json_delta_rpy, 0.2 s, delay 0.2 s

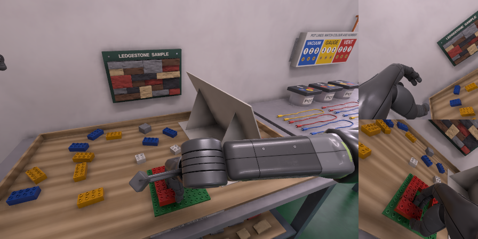R 457 30 48, 0 2 -100, 94 35 1, 27, tips 14 24 124, 23 66 125, 6 66 125, -10 42 56, -22 42 51. L 449 366 360, 49 18 -85, -80 -30 -53, 50, tips 15 -14 124, 23 -80 126, 6 -80 126, -10 -40 66, -22 -40 59. Base. Camera 175 6 427, 88 4 -48, 4 -100 -1

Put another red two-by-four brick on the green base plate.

{"right": {"position": {"x": 0.0, "y": 0.0, "z": -1.0}, "grip": 0.12}}
